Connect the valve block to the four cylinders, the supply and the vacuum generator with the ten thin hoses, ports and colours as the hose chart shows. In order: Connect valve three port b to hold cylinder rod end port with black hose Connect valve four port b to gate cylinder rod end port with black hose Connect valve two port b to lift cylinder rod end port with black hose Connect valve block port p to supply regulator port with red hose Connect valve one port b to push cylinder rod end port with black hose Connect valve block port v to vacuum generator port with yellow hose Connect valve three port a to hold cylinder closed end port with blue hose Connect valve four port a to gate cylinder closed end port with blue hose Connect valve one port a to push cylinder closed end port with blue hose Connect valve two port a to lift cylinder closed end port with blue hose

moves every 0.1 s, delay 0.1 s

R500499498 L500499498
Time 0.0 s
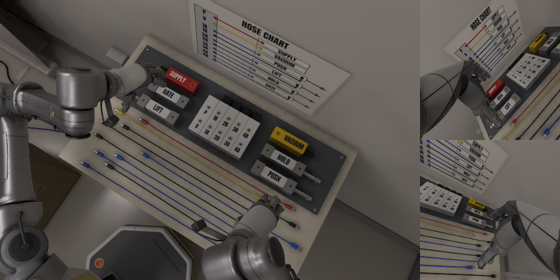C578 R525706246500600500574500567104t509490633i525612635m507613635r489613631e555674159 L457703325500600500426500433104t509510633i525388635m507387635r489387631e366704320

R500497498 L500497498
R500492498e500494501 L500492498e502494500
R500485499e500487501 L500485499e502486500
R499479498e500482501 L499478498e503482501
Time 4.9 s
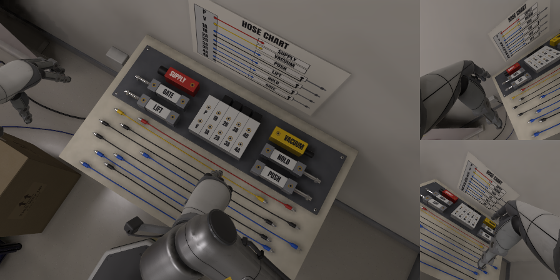C578 R498673256500600500551500586073t509490633i517611635m507547585r489543574e552641181 L409670311500600500449500414104t509510633i525388635m507387635r489387631e324671279

hold
R497501499501500503500
R492503500502500507500e502505499
R486505500502501511500e502505499
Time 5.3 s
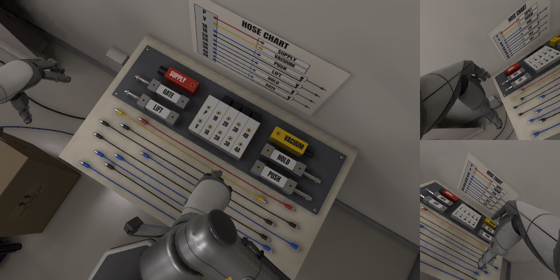C578 R497673256498600500551501586073t509490633i517611635m507547580r489543572e552641181 L409670311500600500449500414104t509510633i525388635m507387635r489387631e324671279

R480506501502501515500e503509500
R475506501503502520500e504512499
R470505501503503526500e506516497
R465502500502504531500e507518496
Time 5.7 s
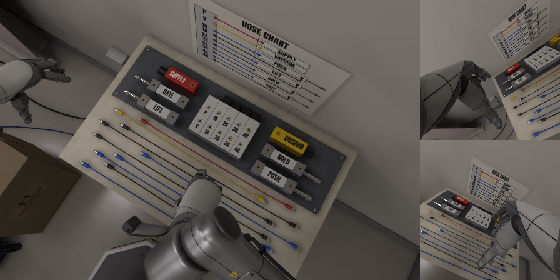C578 R488676257476597504552509585073t509490633i517610635m507547580r489543572e553644181 L409670311500600500449500414104t509510633i525388635m507387635r489387631e324671279

R462498499501507536500e507521496
R460492499499509541500e508522494
R461484499496510546500e508524493
R466475499493512550500e508526492
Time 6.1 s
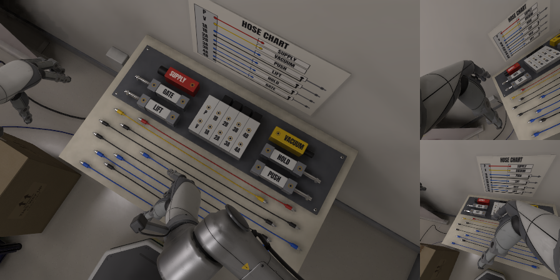C578 R467673258426566510547540578073t509490633i517610635m507547580r489543572e557654179 L409670311500600500449500414104t509510633i525388635m507387635r489387631e324671279

R473467500490515554500e508529491
R484460503486517558500e508529489
R498456508482517561500e508531488
R513455512479517564500e507533488
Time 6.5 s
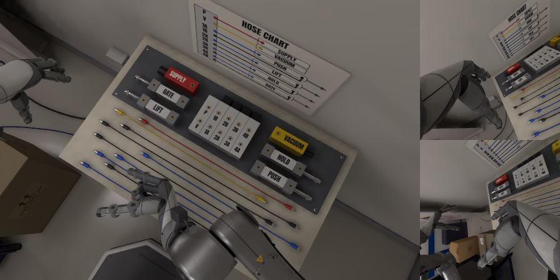C578 R455658260403506524519576562073t509490633i517610635m507547580r489543572e559661176 L409670311500600500449500414104t509510633i525388635m507387635r489387631e324671279

R528457516475517568500e506535487
R541463520471516571500e503537491
R552474522468513574500
R559489522468511576500
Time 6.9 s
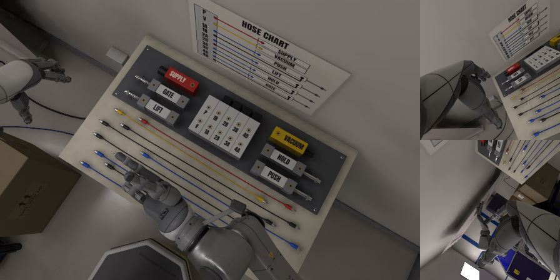C578 R468637269446439558448579533073t509490633i517610635m507547580r489543572e562672170 L409670311500600500449500414104t509510633i525388635m507387635r489387631e324672279

R565505522468510576500e497538494
R568521520470510576500e497537492
R568537517473511575500e495537493
R566550512477512574500e495536491
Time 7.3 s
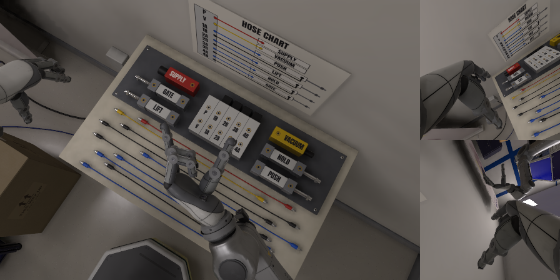C578 R503641282530470591405485527073t509490633i517610635m507547580r489543572e561690165 L409670311500600500449500414104t509510633i525388635m507387635r489387631e324671279

R560559505480515571500e495532490
R553566499482517567500e494530491
R545569493484519561500e494527491
R538570487486522556500e494524491
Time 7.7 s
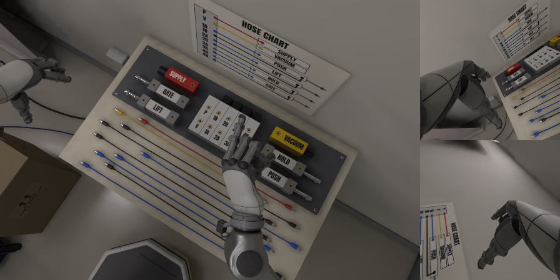C578 R529671284543541580468424556073t509490633i517610635m507547580r489543572e560702160 L409670311500600500449500414104t509510633i525388635m507387635r489387631e324672279

R530568482488524551500e494522491
R524565478489524545500e494520492
R518560475489524539500e495517492
R513554474490523533500e495514494
